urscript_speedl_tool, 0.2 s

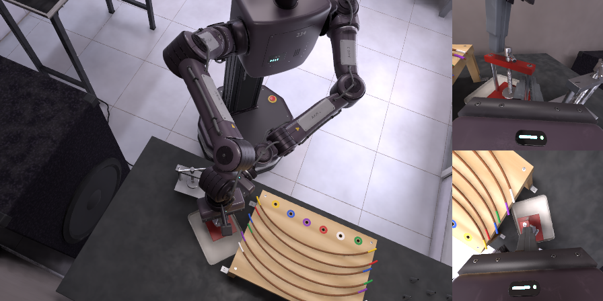R 57 928 230, 12 98 -16, -96 7 -28, 0. L 32 991 294, -69 18 -70, -71 0 70, 10. Camera 1074, 6 90 43, 100 -7 0

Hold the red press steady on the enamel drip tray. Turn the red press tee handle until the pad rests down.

speedl(in_tool([-0.102, 0.098, -0.028, 0.00, 0.00, 0.00]), a=5) # right
rq_move(255) # right
speedl(in_tool([0.000, 0.001, 0.001, 0.00, 0.00, 0.00]), a=5) # left
rq_move(255) # left
